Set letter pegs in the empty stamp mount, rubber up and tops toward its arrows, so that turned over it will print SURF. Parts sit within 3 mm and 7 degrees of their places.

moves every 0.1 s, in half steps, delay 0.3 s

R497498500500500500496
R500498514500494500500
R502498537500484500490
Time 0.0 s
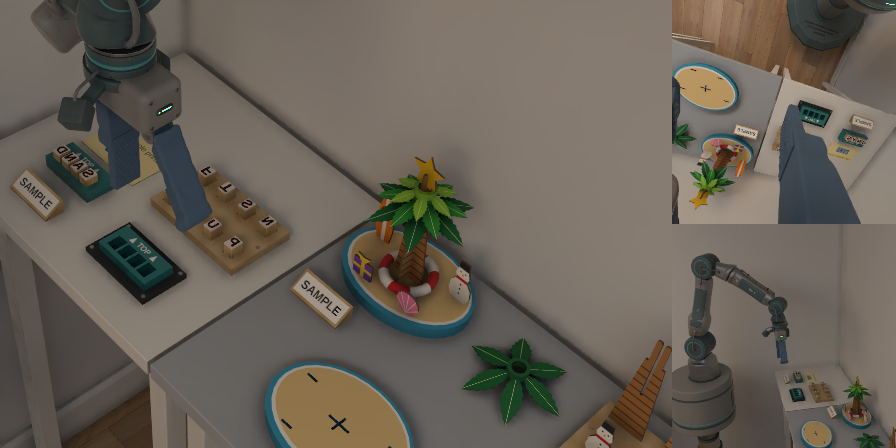C545 R465699453499600500428500570090e387588423

R506500565500472500500
R511504591500460500491
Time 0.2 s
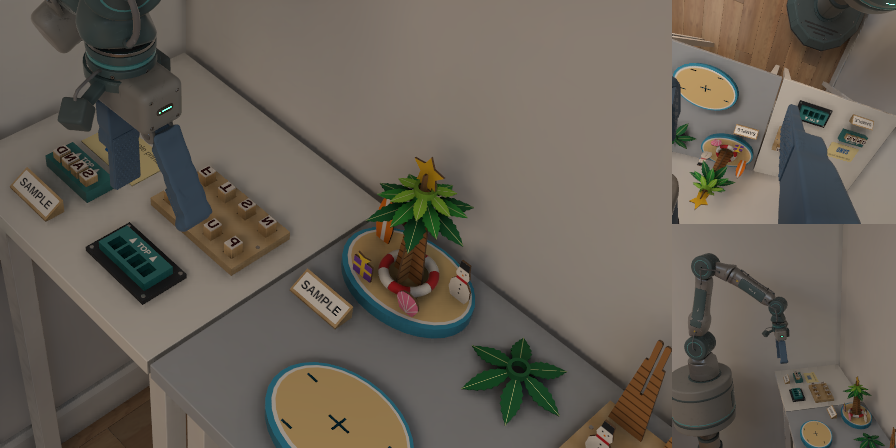C545 R465699453499600500428500569086e387588423

R511508610502452499500
R513514620502448499493
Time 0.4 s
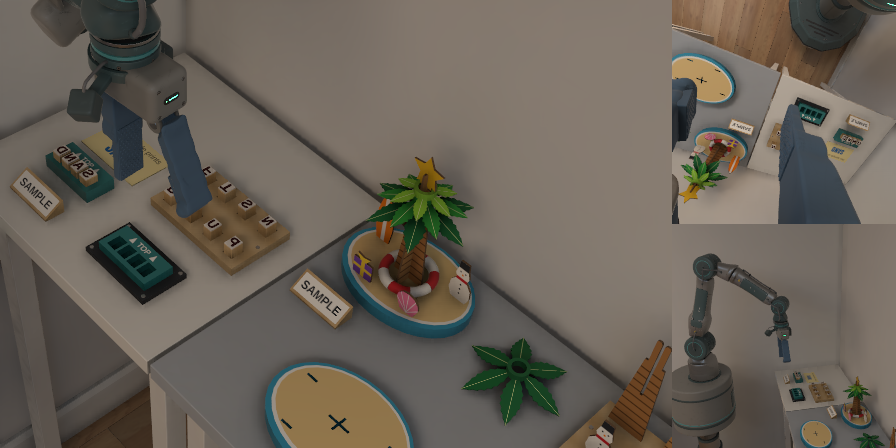C545 R466699458499600499423500564080e389589424

R513522621502446499500
R514530621502446499491
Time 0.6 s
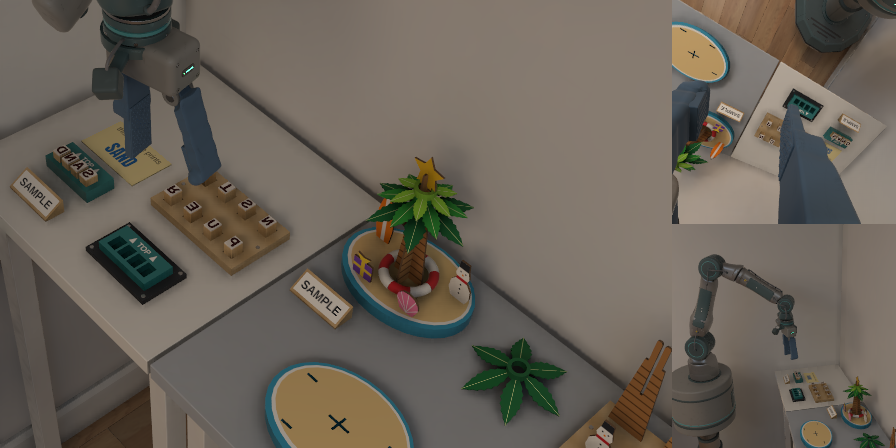C545 R467700468499600499414500550071e392590428

R515540616502446499500
R514552611502444500492
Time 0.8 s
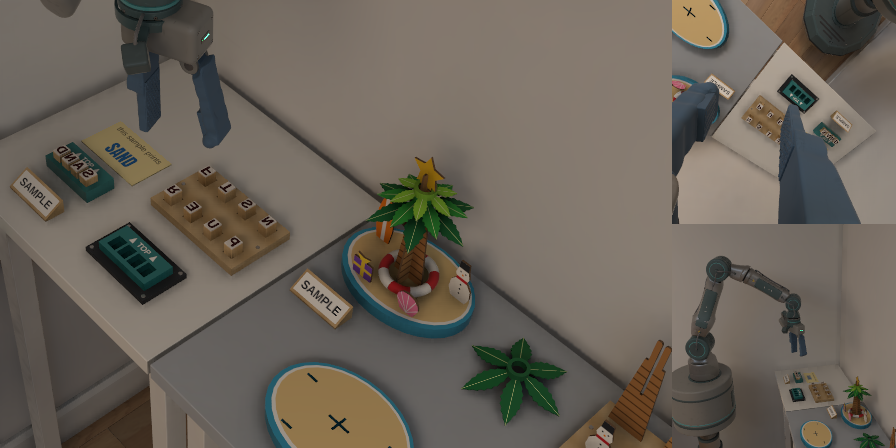C545 R469702481499600499405500533064e397593434

R512564603502444500500
R512576596502446498492
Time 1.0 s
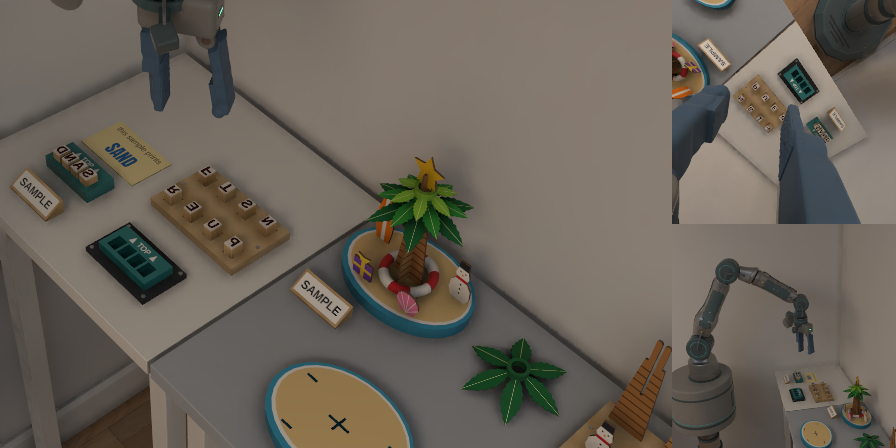C545 R471706494500600499401500513055e402596441

R511588586502446498500
R510598574502446499494
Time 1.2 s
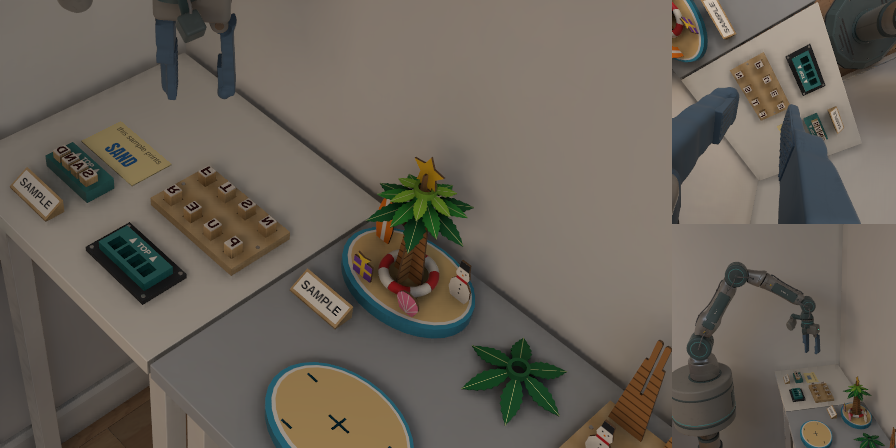C545 R473714509499600499401499487047e410604453

R508608558503448499500
R506614545503450499496
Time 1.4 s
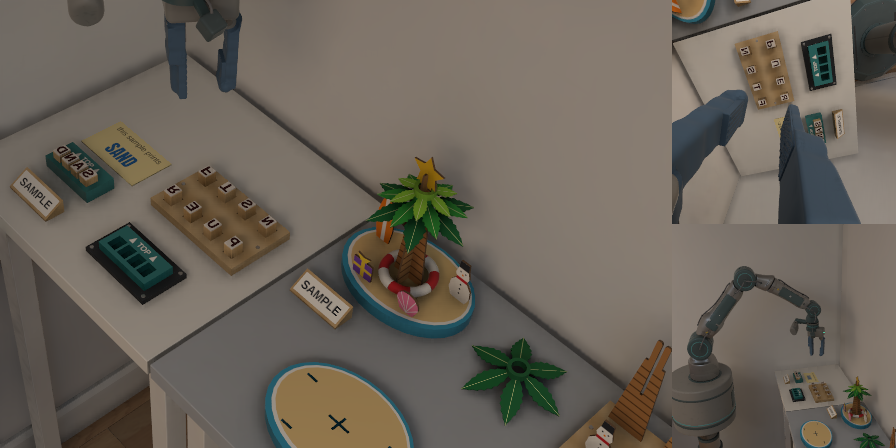C545 R474721516500600499404499473039e412607457

R505614531503458499500
R503612520503468500500
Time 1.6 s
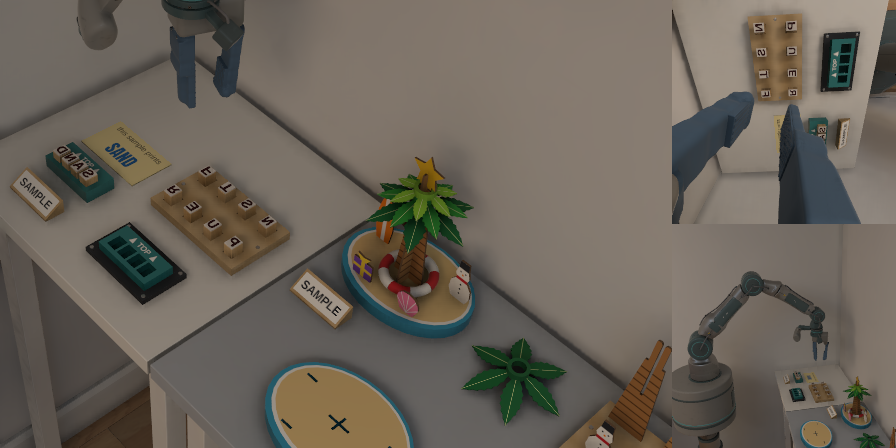C545 R475732524500600499411499454032e416615465

R501596508503480500500
R500572503
